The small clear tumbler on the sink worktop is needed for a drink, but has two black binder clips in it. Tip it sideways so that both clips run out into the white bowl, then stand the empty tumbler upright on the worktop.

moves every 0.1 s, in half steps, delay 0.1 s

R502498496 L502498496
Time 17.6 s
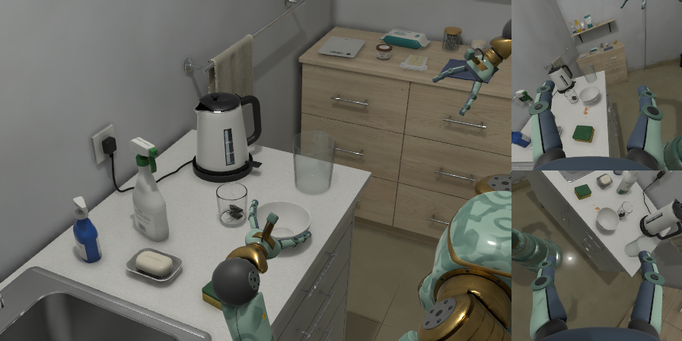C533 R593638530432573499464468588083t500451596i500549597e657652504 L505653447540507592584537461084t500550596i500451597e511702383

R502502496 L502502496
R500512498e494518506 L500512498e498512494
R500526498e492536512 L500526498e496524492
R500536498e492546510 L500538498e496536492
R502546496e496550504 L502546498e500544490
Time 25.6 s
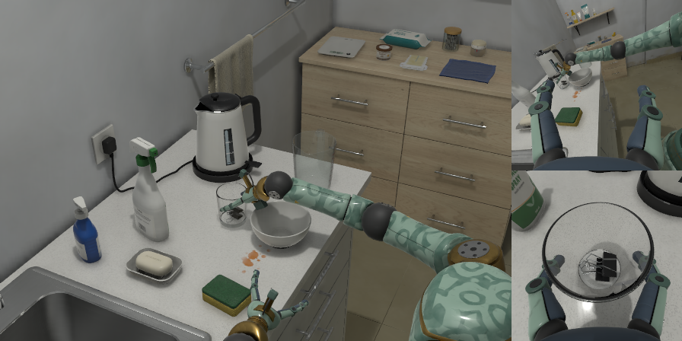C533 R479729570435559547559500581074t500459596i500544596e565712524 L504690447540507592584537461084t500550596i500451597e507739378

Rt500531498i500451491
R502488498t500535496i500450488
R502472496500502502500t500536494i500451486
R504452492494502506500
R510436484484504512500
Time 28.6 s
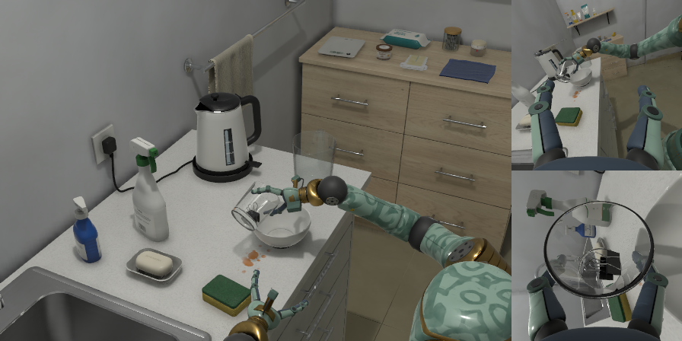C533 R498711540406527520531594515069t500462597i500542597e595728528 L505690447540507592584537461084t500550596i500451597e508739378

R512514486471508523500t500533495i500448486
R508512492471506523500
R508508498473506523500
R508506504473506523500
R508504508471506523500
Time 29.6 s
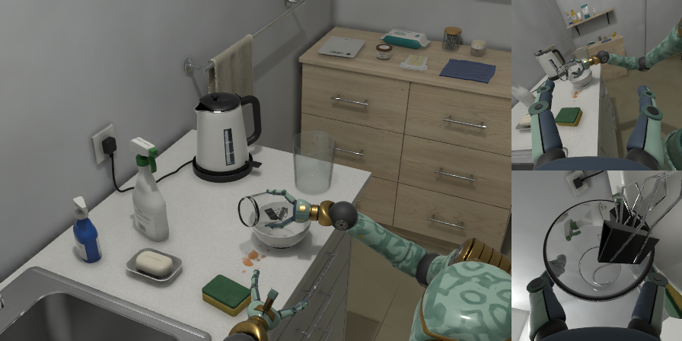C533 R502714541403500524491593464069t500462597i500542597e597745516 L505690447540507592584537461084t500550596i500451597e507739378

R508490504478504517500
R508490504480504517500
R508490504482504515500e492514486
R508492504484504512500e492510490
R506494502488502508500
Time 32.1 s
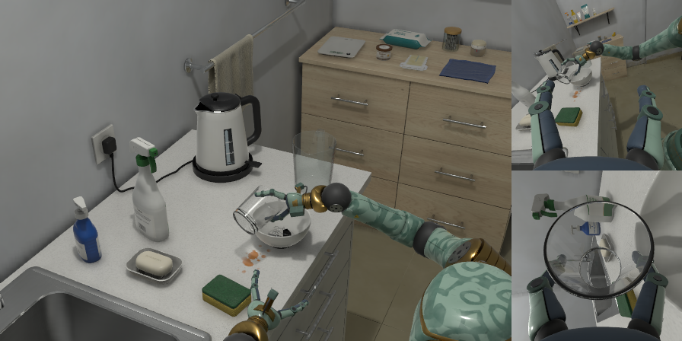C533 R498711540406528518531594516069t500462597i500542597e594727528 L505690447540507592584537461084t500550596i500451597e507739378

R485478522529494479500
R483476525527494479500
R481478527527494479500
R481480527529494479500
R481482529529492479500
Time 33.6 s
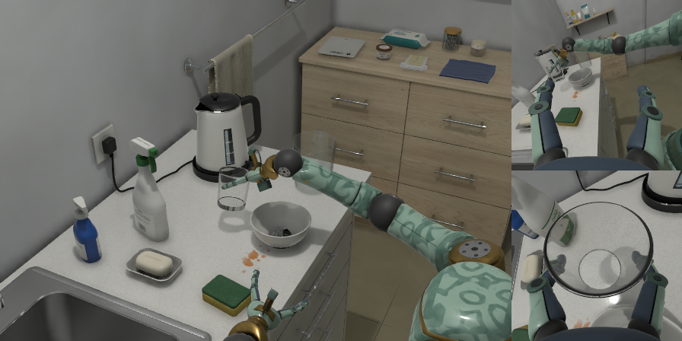C533 R480714566429558541560520577069t500462597i500541597e568708526 L505690447540507592584537461084t500550596i500451597e507739378

R493548520525494479500
R496550514520496485500
R500550506512498492500
R502538500506498496500
R502524498
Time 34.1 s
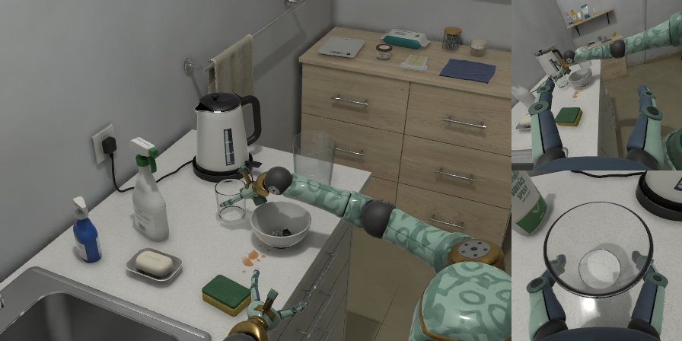C533 R479727570435559547559501581069t500462597i500541597e565711524 L505690447540507592584537461084t500550596i500451597e507739378

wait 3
R502500498t500526498i500459494
Rt500509501i500485502
Rt500499500i500501500
Rt500497500i500503500
Rt500495500i500504500
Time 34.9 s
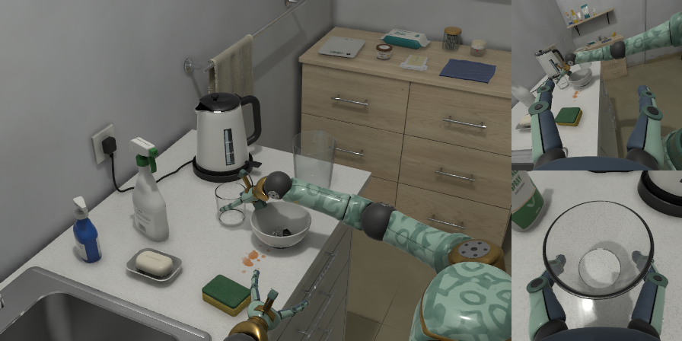C533 R479729570434559547559500581073t500460597i500544597e564712523 L505690447540507592584537461084t500550596i500451597e507739378

Rt500489499i500506500
Rt500492499i500504500
Rt500496499
R506496496
R514488490
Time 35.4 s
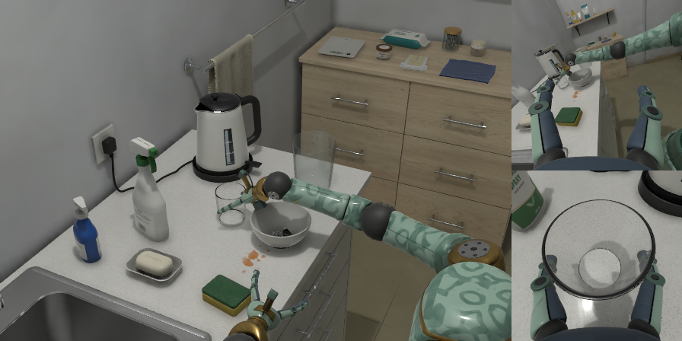C533 R479729570434559547559500581083t500450596i500549597e565712524 L505690447540507592584537461084t500550596i500451597e507739378

R525478481
R539460471
R549444462
R551432462
R549424464
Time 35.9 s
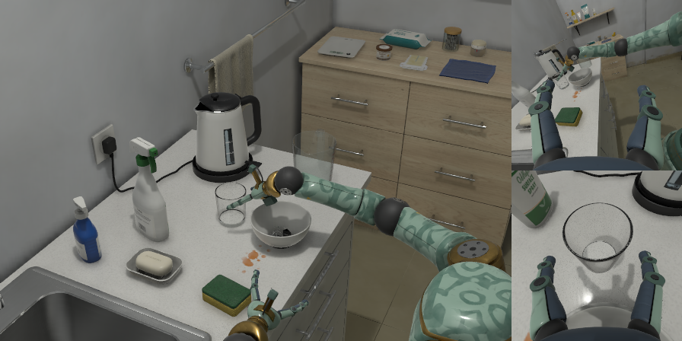C533 R488720563434559547559500581083t500450596i500549597e577711529 L505690447540507592584537461084t500550596i500451597e507739378

R541428469
R531438475
R523452481
R516464488
R508480494
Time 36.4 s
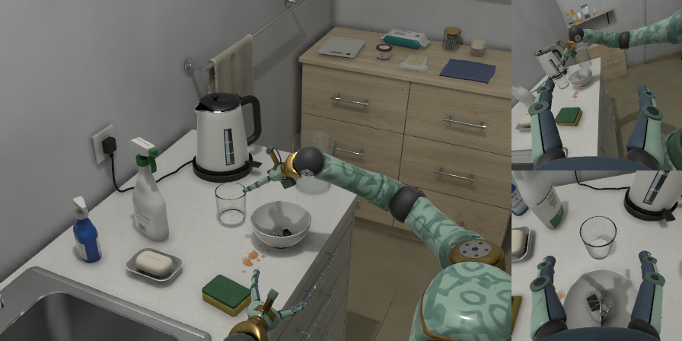C533 R497703557434559547559500581083t500450596i500549597e582706532 L505690447540507592584537461084t500550596i500451597e507739378

hold
R502498498
hold
hold
hold
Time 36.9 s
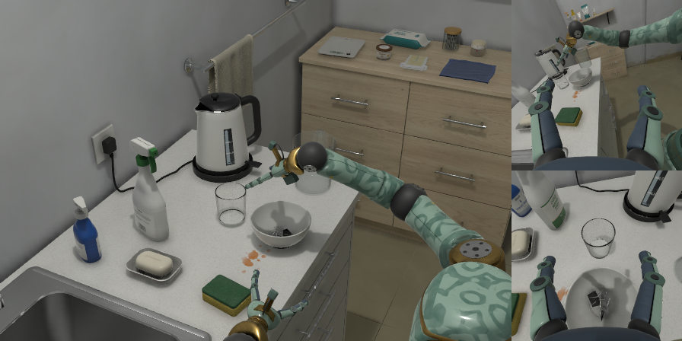C533 R497702556434559547559500581083t500450596i500549597e582705532 L505690447540507592584537461084t500550596i500451597e507739378

hold
hold
hold
hold
hold
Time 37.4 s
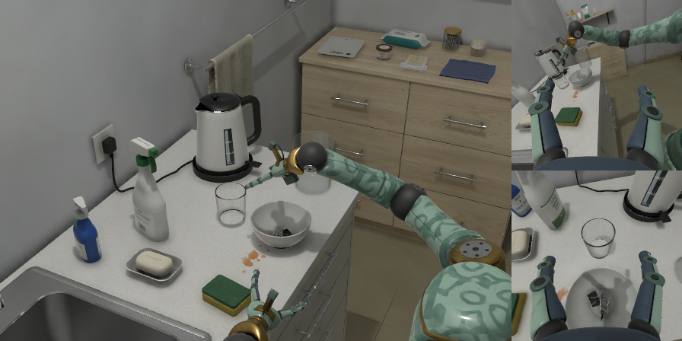C533 R497702556434559547559500581083t500450596i500549597e582705532 L505690447540507592584537461084t500550596i500451597e507739378

done
